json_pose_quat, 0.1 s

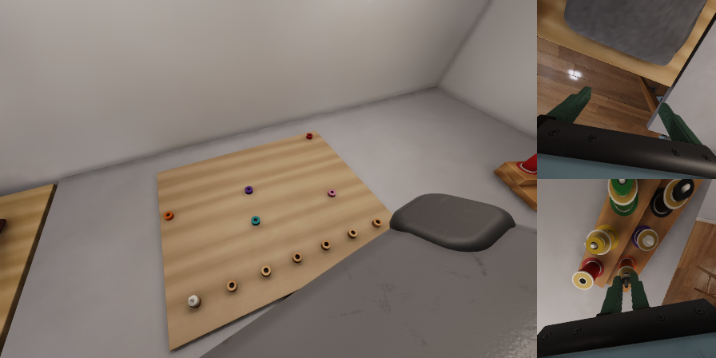R 113 -789 100, 0 0 -100, -97 -26 0, 14. L 352 507 181, 0 0 -100, 0 -100 0, 110. Base. Head -30 50. Camera 207 -38 419, 56 -32 -77, -50 -87 0
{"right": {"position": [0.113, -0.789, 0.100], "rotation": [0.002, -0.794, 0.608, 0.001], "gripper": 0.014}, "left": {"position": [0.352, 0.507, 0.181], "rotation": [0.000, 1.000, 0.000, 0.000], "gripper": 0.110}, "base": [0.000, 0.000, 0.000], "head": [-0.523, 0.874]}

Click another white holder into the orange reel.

{"right": {"position": [0.113, -0.789, 0.094], "gripper": 0.000}, "head": [-0.522, 0.874]}
